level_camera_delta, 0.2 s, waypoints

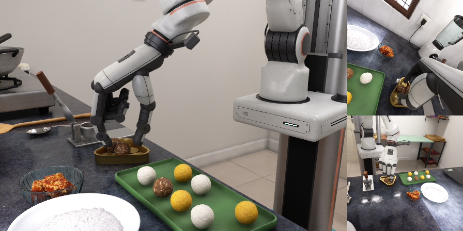R -105 257 724, -1 100 -1, -97 -1 -23, 23, tips 21 36 177, 21 98 178, 9 61 104, -14 59 91, -30 55 83. Camera 309, 0 28 96, 100 0 0

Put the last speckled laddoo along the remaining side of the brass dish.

R519476465500514500499t500500500i500500500m499501501r500500501l500500501
